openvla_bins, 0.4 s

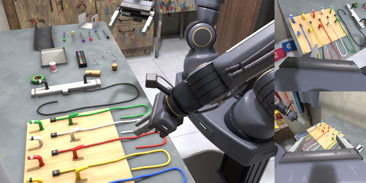R -32 -213 868, -35 82 -45, -93 -24 27, 110. L 6 93 659, -62 49 61, 22 -64 73, 15. Camera 639, 0 -82 -58

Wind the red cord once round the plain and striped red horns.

128 128 128 128 128 128 255 116 136 172 120 121 99 35
